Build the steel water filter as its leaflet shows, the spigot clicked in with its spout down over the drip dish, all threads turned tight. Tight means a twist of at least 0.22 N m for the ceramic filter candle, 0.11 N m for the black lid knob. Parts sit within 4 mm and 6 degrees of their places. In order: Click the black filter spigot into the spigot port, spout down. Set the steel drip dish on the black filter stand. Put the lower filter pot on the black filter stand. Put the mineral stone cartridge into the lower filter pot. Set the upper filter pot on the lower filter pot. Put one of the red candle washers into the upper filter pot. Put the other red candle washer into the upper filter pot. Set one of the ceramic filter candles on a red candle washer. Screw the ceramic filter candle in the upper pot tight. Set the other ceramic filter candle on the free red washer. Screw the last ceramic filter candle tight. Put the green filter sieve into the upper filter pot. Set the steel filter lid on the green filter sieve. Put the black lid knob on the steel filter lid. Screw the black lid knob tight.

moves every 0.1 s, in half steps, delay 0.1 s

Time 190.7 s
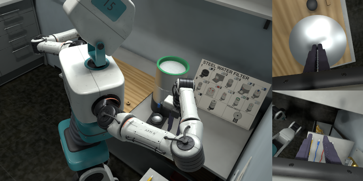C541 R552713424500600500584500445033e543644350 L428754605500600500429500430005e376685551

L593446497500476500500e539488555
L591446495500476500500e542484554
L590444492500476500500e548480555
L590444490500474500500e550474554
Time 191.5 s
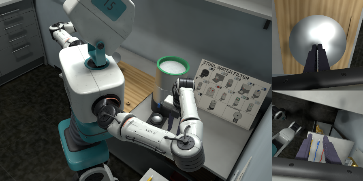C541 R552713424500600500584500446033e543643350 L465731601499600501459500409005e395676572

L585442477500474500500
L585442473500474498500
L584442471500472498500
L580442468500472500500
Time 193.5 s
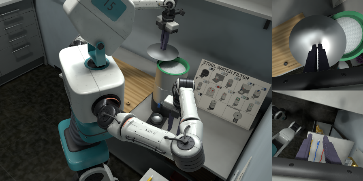C541 R552713424500600500584500445033e543643350 L549682546498600500559501419005e476630565

L553498423500476498500e552492446
L543502433498480498500e545494450
L530512455498486498500e529502469
L515520477500492500500
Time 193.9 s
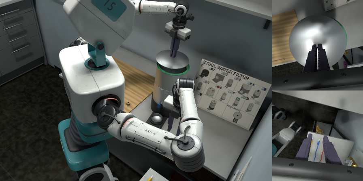C541 R552713424500600500584500446033e543644350 L561683530499600500573500432005e490629551

L506516491
hold
hold
hold
hold
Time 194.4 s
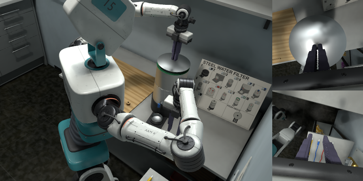C541 R552713424500600500584500445033e543644350 L561686528499600500574501433005e491630551

L498500500
L498504498500500498500
L498508498
L498510500
L500510500
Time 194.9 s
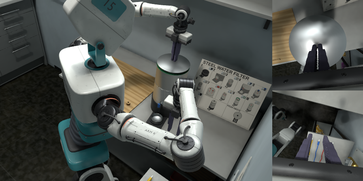C541 R552713424500600500584500446033e543644350 L561687528500600500574500433005e491630551

L500510500
L500510500
L500508502
L500506500
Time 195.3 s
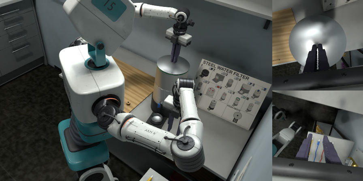C541 R552713424500600500584500445033e543644350 L561690528500600500574500433005e491631552

L500506500
L500506500
hold
hold
L500500500
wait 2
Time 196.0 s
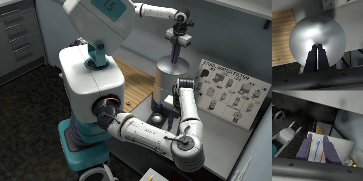C541 R552713424500600500584500445033e543644350 L561690528500600500574500433005e491631553

hold
L500500500500500500519
hold
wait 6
L491484504500500500526
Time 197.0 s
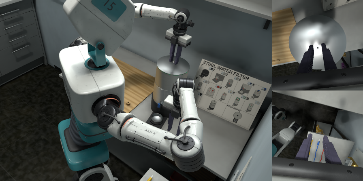C541 R552713424500600500584500446033e543644350 L561690528500600500574500433024e491631553

L475468511
L453468521
L435480529
L421498536
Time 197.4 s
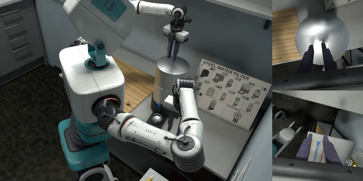C541 R552713424500600500584500446033e543644350 L555685531500600500574500433024e486629556

L411512543
L407522544
L407528542502500502500
L412538541
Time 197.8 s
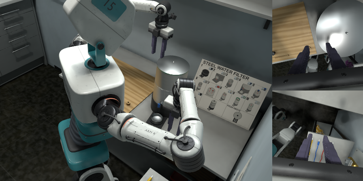C541 R552713424500600500584500446033e543644349 L534688541501600500574499433050e463631572

L416550539e418532542
L418558538
L421562536
L423564535
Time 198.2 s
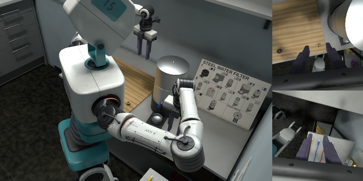C541 R552713424500600500584500446033e543644349 L518697548500600501574500433050e449637579

L423562535
L423562535
L423564537
L425562537
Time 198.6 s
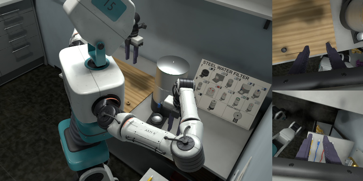C541 R552713424500600500584500445033e543644349 L500711556500600500574500433050e431650584

L425562535
L423562535
L423562535
L423562535e411566457
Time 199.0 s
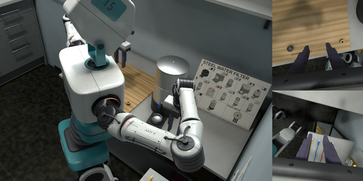C541 R552713424500600500584500445033e543644349 L481727565500600500574500433050e406669579

L425562535e417568448
L425562535e423556441
L423564537e426542435
L423562537502498500500e433534433
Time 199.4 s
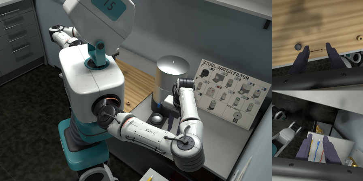C541 R552713424500600500584500445033e543644349 L464742573500600500574500433050e388682565

L425560535e442526435
L429560534e453516441
L436556531e462510449
L457548521e478506469
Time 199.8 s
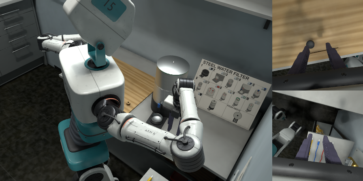C541 R552713424500600500584500445033e543644349 L450754580500600500574500433050e379686555

L478538510e491504486
L493520503
hold
hold
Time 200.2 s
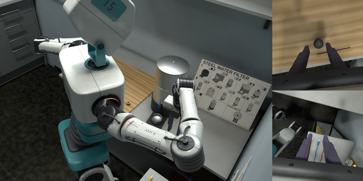C541 R552713424500600500584500445033e543644350 L443762583500600500574500433050e376687550

L500498500
hold
L502510500
L504528499
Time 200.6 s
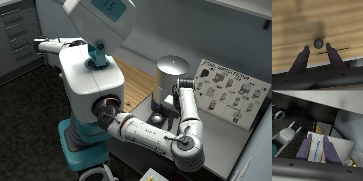C541 R552713424500600500584500446033e543644350 L443762583500600501574501433050e376687550

L504538499498502500500
L502540498e505506505
L502536500e504510501
L500528500
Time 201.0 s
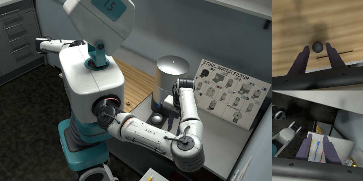C541 R552713424500600500584500446033e543644350 L444770582500600500574500432050e377687552

L500518500
hold
hold
hold
L500500500500500500460
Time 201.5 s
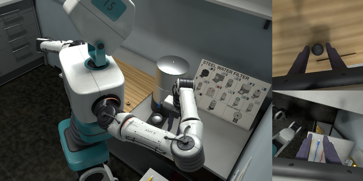C541 R552713424500600500584500446033e543643350 L444773582500600500574500432050e378688552

L500500500500500500460
L500500500500500500460
L500500500500500500460
L498500500500500500490
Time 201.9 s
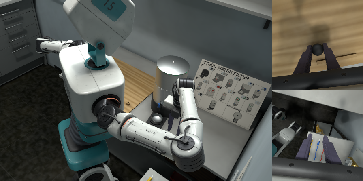C541 R552713424500600500584500445033e543643350 L444773582500600500574500432032e378688552

L500500500500500500490
L500500500500500500490
hold
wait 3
L507476497500496500500
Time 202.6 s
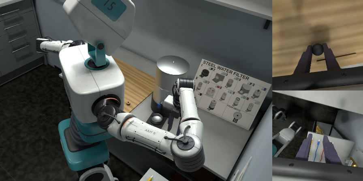C541 R552713424500600500584500445033e543643350 L444773582500600500574500432032e378688552

L518452492500494500500
L541440480500488500500e514500519
L563434472500478500500e530486543
L572430468500474500500e546456565
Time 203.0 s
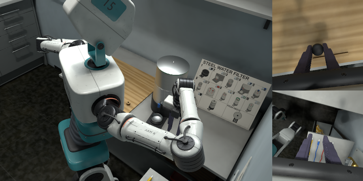C541 R552713424500600500584500445033e543644350 L449765580500600500577500437032e379687554

L575430463500476500500e555450569
L578430461498474500500e564464565
L577428465498474500500
L575430465498474500500
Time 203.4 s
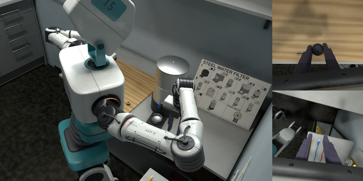C541 R552713424500600500584500445033e543643350 L467747571500600501590500456032e395676572

L575430465498474500500
L575428465498474500500
L577428465500474500500
L577430465500474498500
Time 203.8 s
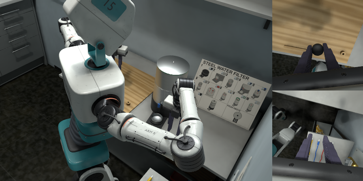C541 R552713424500600500584500446033e543643350 L484731564500600500597501474032e414663582

L575430465498474498500
L575430465498474500500e587434506
L577428465500474500500e589428496
L577428465500474498500e583432487
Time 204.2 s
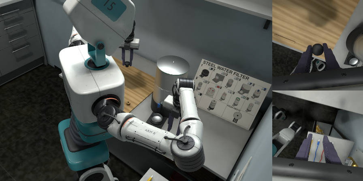C541 R552713424500600500584500446033e543643350 L499717557500600500600500491032e429653584

L575430465498474498500
L575430467498474500500
L577430465500474500500e575438465
L577430465500474498500e570440458
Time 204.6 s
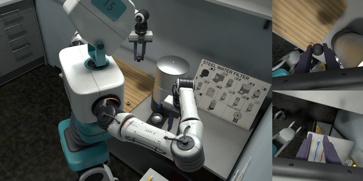C541 R552713424500600500584500446033e543644350 L516701549499600500599501512032e448639580

L577432465500474498500e569450455
L582446462500472498500
L588464459500470498500
L593472456500470498500
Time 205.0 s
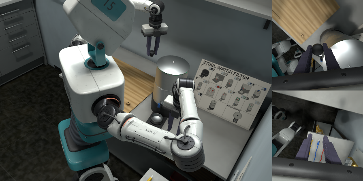C541 R552713424500600500584500446033e543643350 L533686541499600500595500532032e465627569

L595474457500470498500
L586482461500470498500
L574492469500474498500
L551510480500482498500
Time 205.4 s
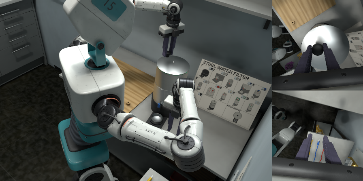C541 R552713424500600500584500445033e543643350 L554681531499600500584501554032e484624554

L526522491500490498500
L511518498
hold
hold
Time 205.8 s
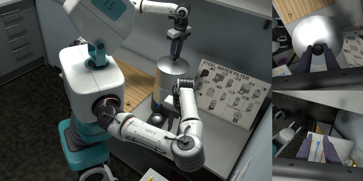C541 R552713424500600500584500446033e543643350 L561684528500600500579500561032e490626549

hold
L500502502
L498506502
L498510502
L500510502
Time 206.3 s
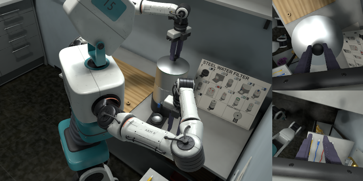C541 R552713424500600500584500445033e543643350 L561684528500600500579500561032e490626549

L500508500
L500508500
L500508500
L500508500
